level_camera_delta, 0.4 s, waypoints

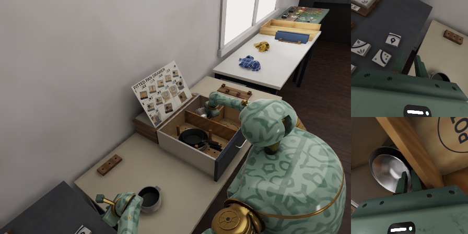R 158 969 1167, -13 95 28, 44 30 -85, 12. L -346 820 428, -67 70 25, 38 3 92, 28. Base. Camera 1768, -5 63 78, 100 8 0

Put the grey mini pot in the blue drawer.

R498434490502490495501 L517531543498474483500 B500500500
